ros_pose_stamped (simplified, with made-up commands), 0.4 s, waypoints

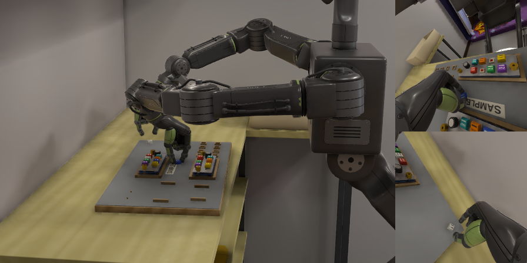R 586 -262 56, 0 0 -100, 87 49 1, 14, tips 15 26 125, 15 67 125, 6 44 74, -10 40 66, -22 39 59. L 460 -53 34, 0 -1 -100, 78 63 0, 3, tips 15 -34 125, 15 -61 126, 7 -43 74, -10 -40 66, -21 -39 60. Base. Camera 174 1693 581, 13 -96 -26, -99 -13 0
right_pose: {position: {x: 0.5855, y: -0.2621, z: 0.0555}, orientation: {x: 0.503, y: 0.864, z: 0.003, w: 0.001}}
right_gripper: {position: 0.0143}
right_thumb: {thumb_x: 0.0151, thumb_y: 0.0262, thumb_z: 0.1248}
right_index: {index_x: 0.0149, index_y: 0.0675, index_z: 0.1254}
right_middle: {middle_x: 0.0063, middle_y: 0.0436, middle_z: 0.0739}
right_ring: {ring_x: -0.0101, ring_y: 0.0403, ring_z: 0.0658}
right_little: {little_x: -0.0217, little_y: 0.0388, little_z: 0.0595}
left_pose: {position: {x: 0.4596, y: -0.0528, z: 0.0338}, orientation: {x: 0.430, y: 0.903, z: -0.002, w: 0.002}}
left_gripper: {position: 0.0030}
left_thumb: {thumb_x: 0.0148, thumb_y: -0.0341, thumb_z: 0.1248}
left_index: {index_x: 0.0154, index_y: -0.0609, index_z: 0.1257}
left_middle: {middle_x: 0.0066, middle_y: -0.0434, middle_z: 0.0742}
left_ring: {ring_x: -0.0099, ring_y: -0.0404, ring_z: 0.0661}
left_little: {little_x: -0.0209, little_y: -0.0390, little_z: 0.0599}
base: {forward: 0.0000, left: 0.0000, turn_left: 0.000}

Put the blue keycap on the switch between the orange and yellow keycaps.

right_pose: {position: {x: 0.5854, y: -0.2626, z: 0.0559}, orientation: {x: 0.503, y: 0.864, z: 0.002, w: 0.001}}
right_gripper: {position: 0.0138}
right_thumb: {thumb_x: 0.0143, thumb_y: 0.0264, thumb_z: 0.1248}
right_index: {index_x: 0.0156, index_y: 0.0678, index_z: 0.1255}
right_middle: {middle_x: 0.0066, middle_y: 0.0438, middle_z: 0.0732}
right_ring: {ring_x: -0.0101, ring_y: 0.0402, ring_z: 0.0659}
right_little: {little_x: -0.0215, little_y: 0.0389, little_z: 0.0595}
left_pose: {position: {x: 0.4613, y: -0.0505, z: 0.0338}, orientation: {x: 0.429, y: 0.903, z: -0.001, w: -0.002}}
left_gripper: {position: 0.0002}
left_thumb: {thumb_x: 0.0158, thumb_y: -0.0411, thumb_z: 0.1223}
left_index: {index_x: 0.0165, index_y: -0.0535, index_z: 0.1231}
left_middle: {middle_x: 0.0066, middle_y: -0.0436, middle_z: 0.0690}
left_ring: {ring_x: -0.0099, ring_y: -0.0403, ring_z: 0.0610}
left_little: {little_x: -0.0202, little_y: -0.0391, little_z: 0.0551}
base: {forward: -0.0001, left: -0.0007, turn_left: 0.000}
